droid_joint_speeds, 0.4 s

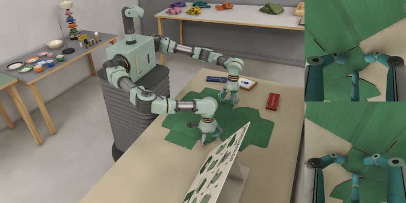R joints 88 29 -96 66 -108 91 98, 616 -189 8, 0 17 -99, -1 99 17, 46, tips 0 -33 135, 26 15 132, -26 15 132. L joints 73 25 -66 68 -141 114 91, 612 164 8, 0 -17 -99, -1 99 -17, 45, tips 0 33 135, 25 -14 133, -25 -14 133. Torso joints 252. Base. Camera 904 -1035 878, -49 66 -58, 84 54 -8

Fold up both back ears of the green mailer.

[0.14, -0.03, 0.00, 0.04, 0.02, 0.13, 0.02, 0.70, 0.000, 0.007, -0.005, 0.000, 0.000, 0.000, 0.000, 0.000, 0.000, 0.15, -0.03, -0.03, 0.03, 0.03, 0.14, 0.03, 0.71, 0.000, -0.007, -0.002, 0.000, 0.000, 0.000, 0.000, 0.000, 0.000, 0.000, 0.000, 0.000, 0.000]
